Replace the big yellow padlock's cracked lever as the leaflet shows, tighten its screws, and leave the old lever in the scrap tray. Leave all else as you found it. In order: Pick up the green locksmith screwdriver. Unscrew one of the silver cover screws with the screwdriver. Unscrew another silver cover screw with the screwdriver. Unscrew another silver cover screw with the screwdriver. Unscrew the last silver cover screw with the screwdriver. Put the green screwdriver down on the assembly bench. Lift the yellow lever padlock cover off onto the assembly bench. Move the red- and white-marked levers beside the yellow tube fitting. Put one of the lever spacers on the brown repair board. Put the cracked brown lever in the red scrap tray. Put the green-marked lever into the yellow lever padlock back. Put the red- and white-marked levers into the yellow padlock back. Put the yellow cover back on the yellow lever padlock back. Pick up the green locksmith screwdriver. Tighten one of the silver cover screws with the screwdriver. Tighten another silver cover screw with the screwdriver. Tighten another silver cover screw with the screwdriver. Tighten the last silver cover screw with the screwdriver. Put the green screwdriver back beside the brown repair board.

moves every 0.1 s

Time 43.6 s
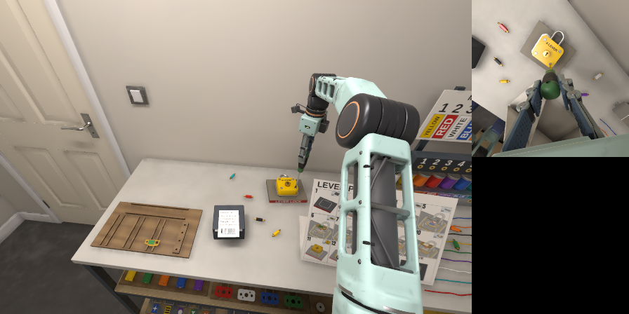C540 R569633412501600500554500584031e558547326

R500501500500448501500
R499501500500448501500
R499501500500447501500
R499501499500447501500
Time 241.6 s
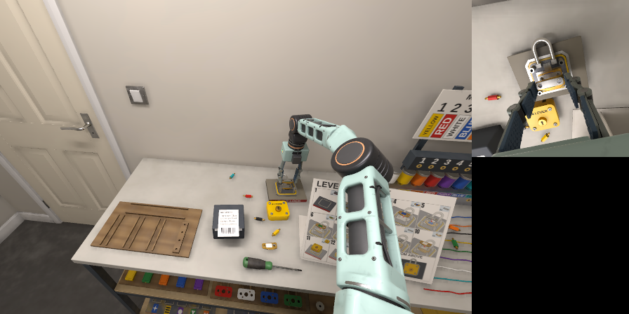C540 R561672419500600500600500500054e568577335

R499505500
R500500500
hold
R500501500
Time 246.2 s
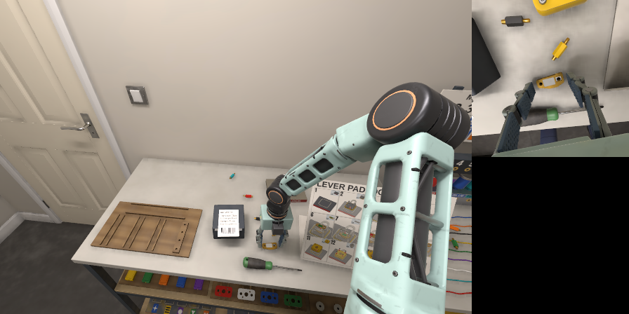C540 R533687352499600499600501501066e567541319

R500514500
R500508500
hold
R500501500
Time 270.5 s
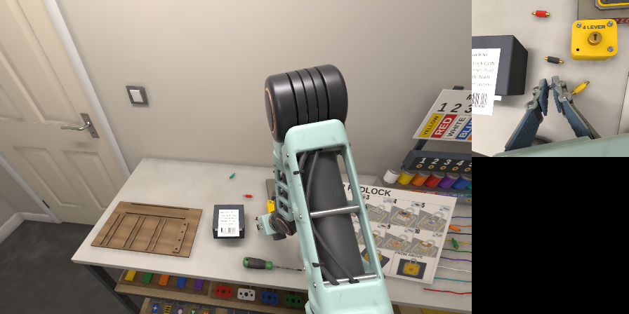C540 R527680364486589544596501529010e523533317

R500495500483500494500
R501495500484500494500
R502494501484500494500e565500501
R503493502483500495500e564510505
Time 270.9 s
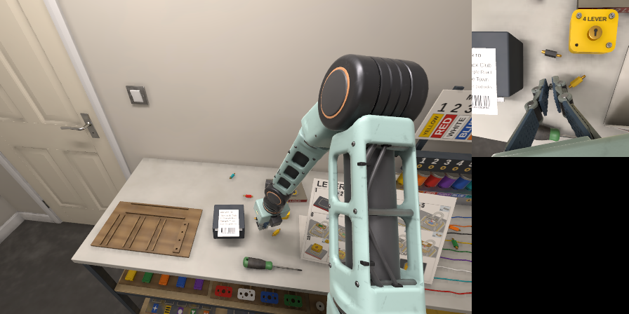C540 R528677365495598521596499529010e542529314

R501493502482500495500e548516509
R498494499482500496500
R498496499487500497500
hold
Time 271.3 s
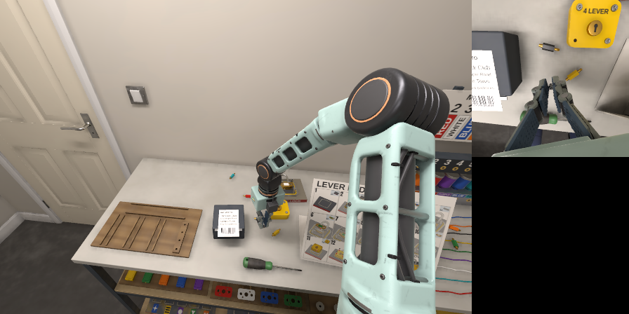C540 R527675365500600500596500529010e556536318

hold
hold
R501500503500492499500
R502500506500484498500
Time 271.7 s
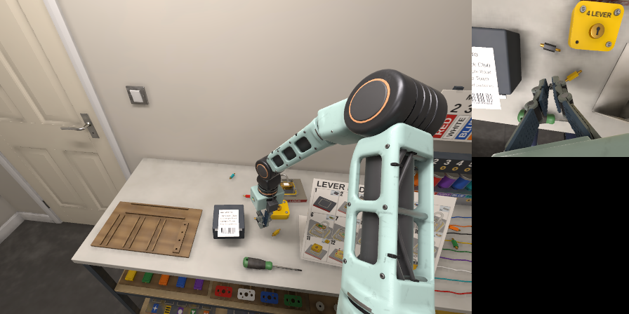C540 R528675366501600500593499536010e556536319

R502501507501481498500
R503501506501481497500
R503500507500482497500
R502500507500482497500
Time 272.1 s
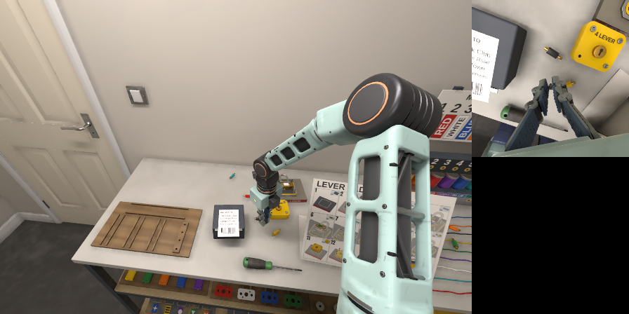C540 R529675369505600501579495561010e557538320

R503500507500481497500
R502500507500481497500
R502500507499482497500
R502500507499481497500
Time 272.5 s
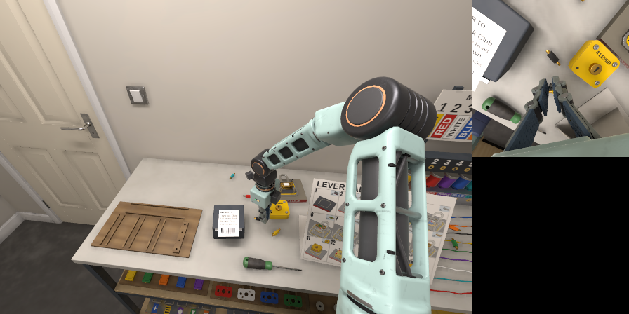C540 R530675372509600502558493581010e557540321

R503500507499481497500
R503501507499482497500e504507504
R503501508499482497500
R503500507499482496500
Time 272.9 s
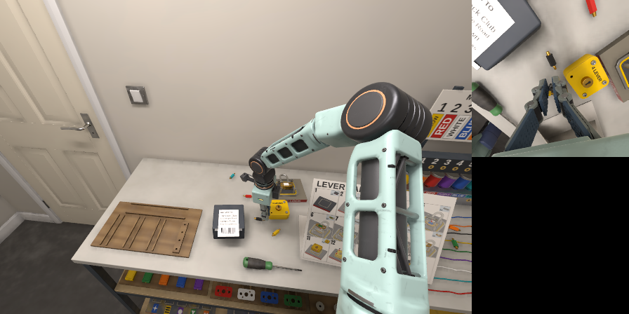C540 R531675375513599504533492594010e558543323

R502500507499482496500
R502500507498481497500
R503501507498482497500
R503501507498482496500
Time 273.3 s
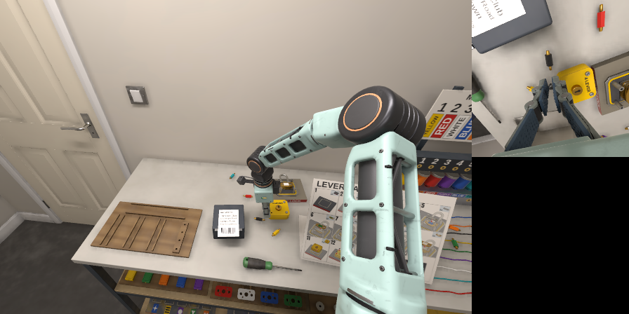C540 R532675378517598505506494600010e558545324

R502501507498482496500
R503503508498482496500
R504506509497482496500
R503508510497483497500
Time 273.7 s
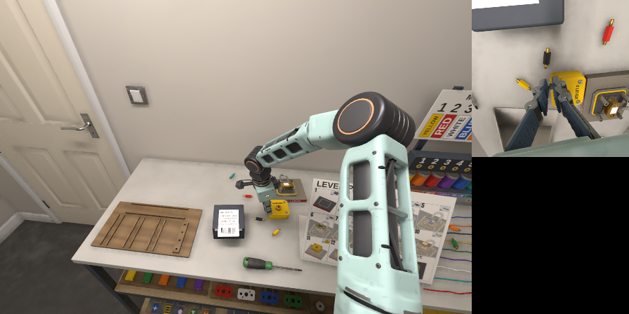C540 R534677382521598506478499598010e558548327

R501506506499490498500
hold
R500500500
R500500500500500500500
hold
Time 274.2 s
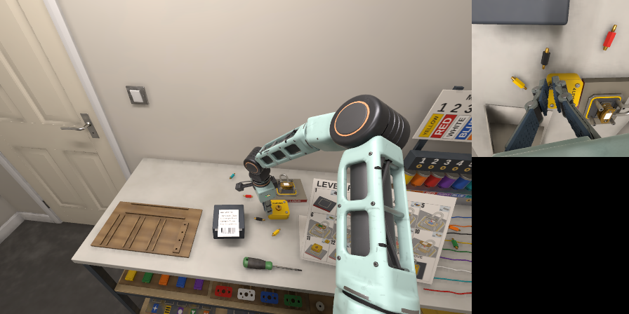C540 R534678383522597507472500596010e557550328

R501500500
R505502502
R508504504e508506501
R507506503e508507502
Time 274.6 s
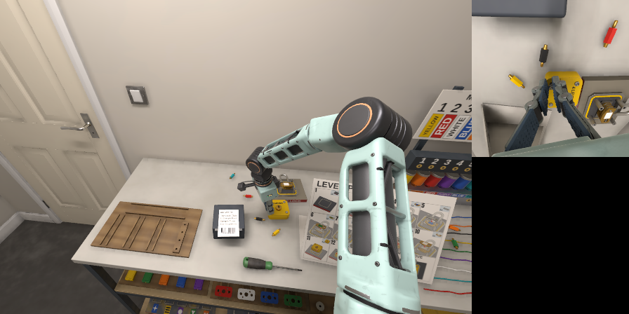C540 R536679384522597507472500596010e559551328

R505507502e504505502
R502506501e500504502
R501506500e500503501
Re500502501
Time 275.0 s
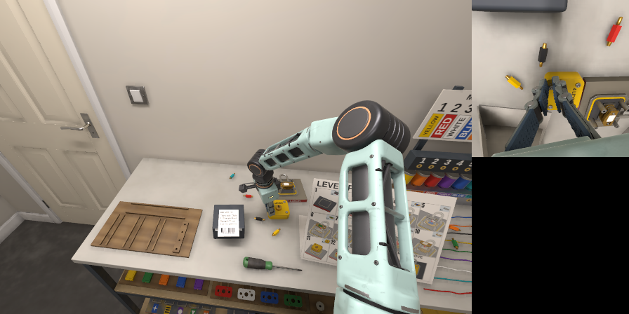C540 R537682384522597507472500596010e560553329

R500501500
hold
hold
R500501500500500500514
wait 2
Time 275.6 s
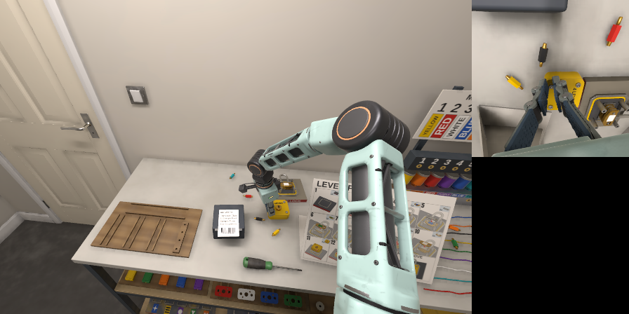C540 R537682384522597507472500596016e560553329

hold
hold
hold
hold
hold
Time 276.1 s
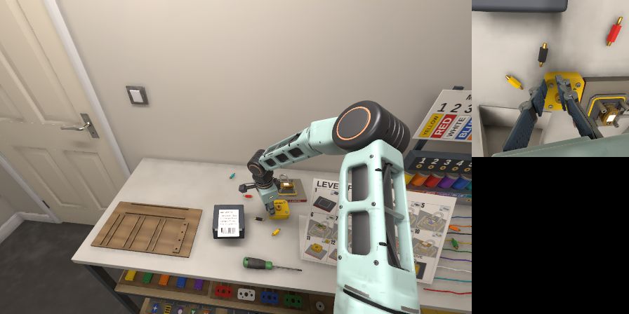C540 R537682384522597507472500596024e560553329

R501489500
R501477502500501501505
R503469506501507502500
R505470511502513502509
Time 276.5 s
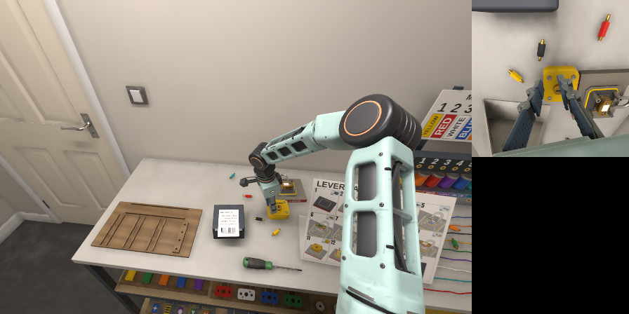C540 R538674385521598507476498597029e561548326

R506478512502517503500
R505487510502518503507
R504493509503518503500
R503496507503519503507
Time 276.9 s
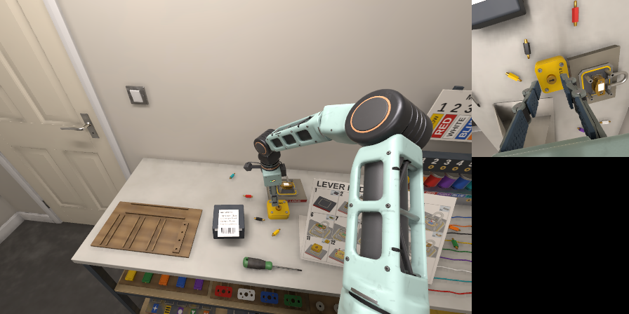C540 R540667389519598505499495600042e561546324

R504498506503519503500
R504499506502518503506
R503498505502518503500
R503499503502519503506
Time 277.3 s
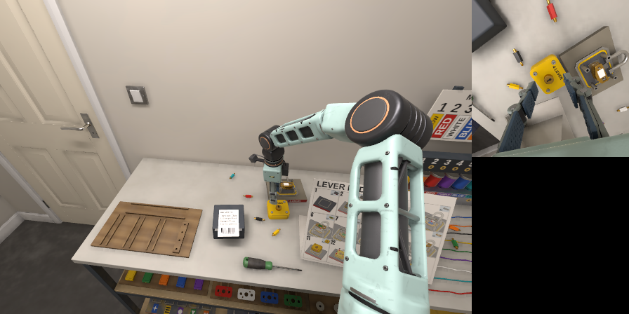C540 R542666392515599504531492595053e562546324

R503499503502519503500e504501499
R503499502502519503507
R503500500502518503500
R502500500502518503507
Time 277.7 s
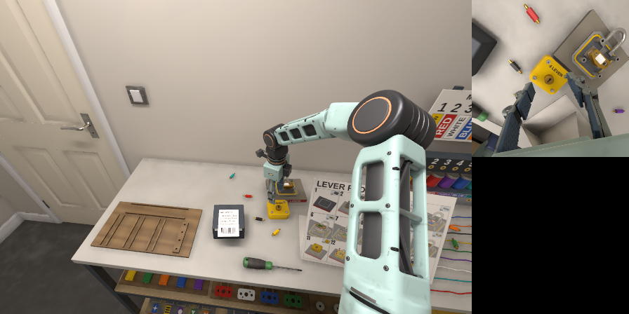C540 R543665393512599503557491582066e563546324

R502500499501519503500
R503500499501519503506
R503501499501519503500
R502501499500519503507
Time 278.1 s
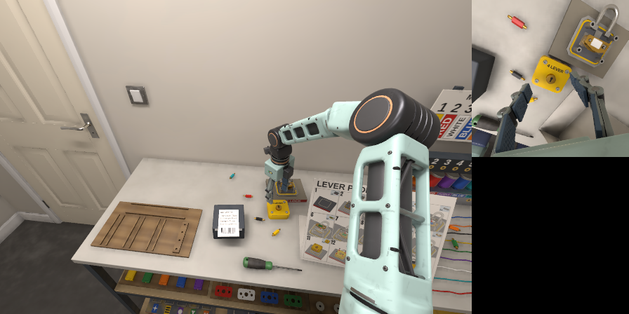C540 R544666393508600502578492562077e563545323

R502501499500519502500
R503501499500519502507
R502502499501518503500
R503503499501518503506
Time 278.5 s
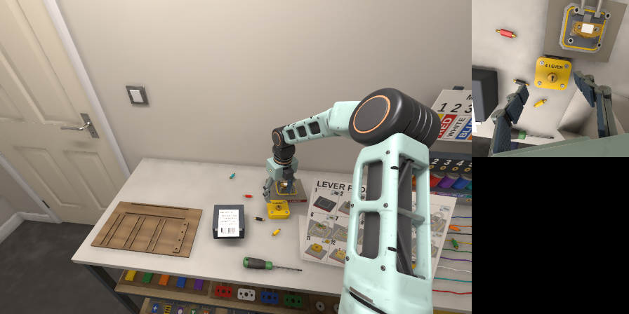C540 R545666392504600501593496537090e563545323

R504504498500519502500e503502500
R503506499499519502506
R504511499499519502500
R504515499500517502500
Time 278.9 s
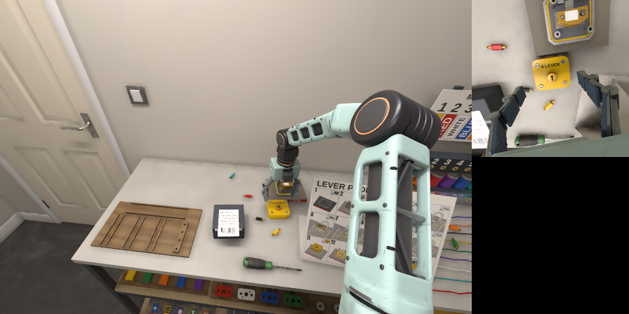C540 R547669392501600500600499509101e563546324

R503521499500510501500
R502524500
R501517501
hold
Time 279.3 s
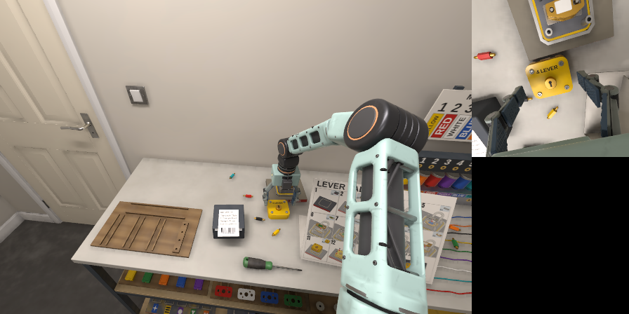C540 R547678391500600499600500500102e563551326

hold
hold
R500506500
R499513500
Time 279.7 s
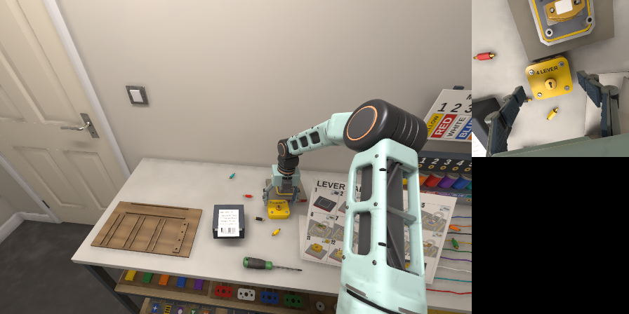C540 R548678392500600500600500500101e563551327

R499515500
R500513500
R500513500
R500512500
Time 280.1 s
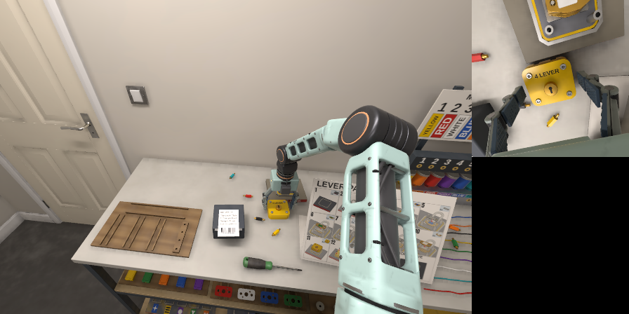C540 R547685392500600499600500500101e563555329

R500507500
hold
hold
R500500500500500500460
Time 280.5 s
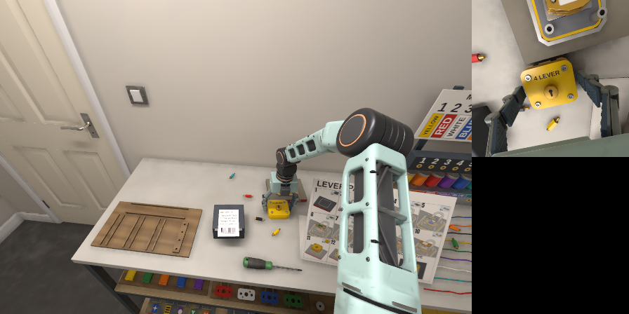C540 R547687391500600500600500500102e563556330

R500500500500500500460
R500500500500500500460
R500500500500500500460
R500500500500500500490
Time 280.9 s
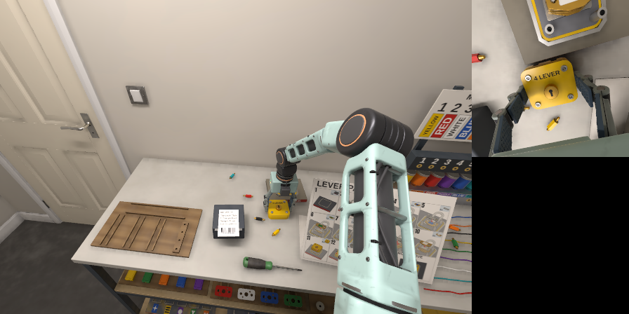C540 R547687391500600500600500500087e563556330

R500500500500500500490
R500500500500500500490
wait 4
R500489500
R500477500
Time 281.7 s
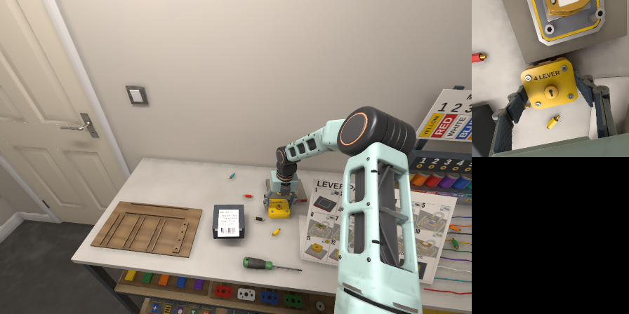C540 R547684391500600500600500500087e563555329

R501467502
R502466505
R508472517e507498497
R513482528e508512505
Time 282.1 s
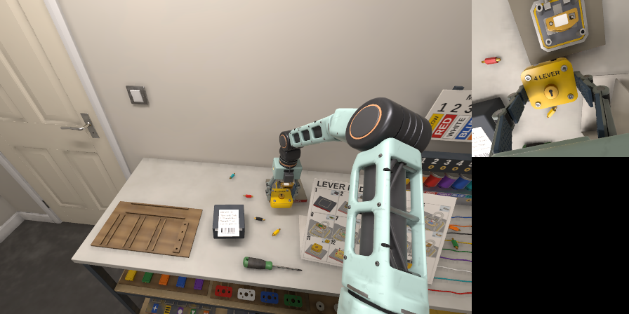C540 R549672395501600500600499500087e564550326

R516492533500500501500e504522511
R516497535
R516499534
R515500534
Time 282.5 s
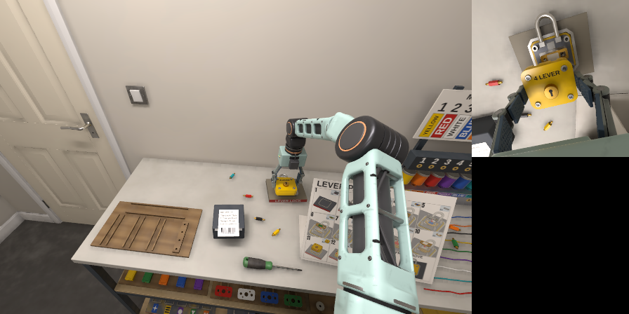C540 R557670411499600499600501500087e564561331

R514501530501499499500
R511500524
R506499513
hold
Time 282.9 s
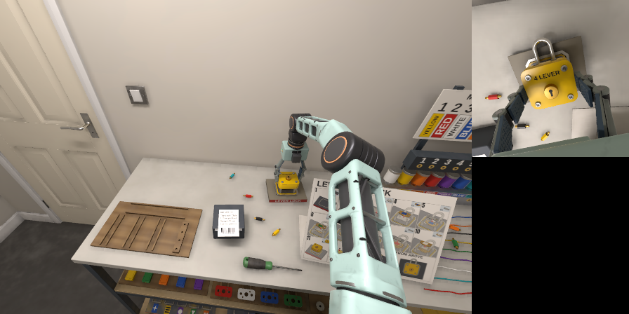C540 R561671419500600499600500501087e562573336

hold
hold
R501505501
R500510501
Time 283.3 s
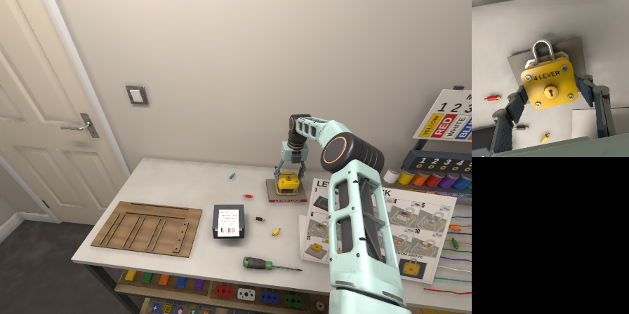C540 R561672419500600499600500501087e562573336

R500511501
R500509500
R500509500
R500509500
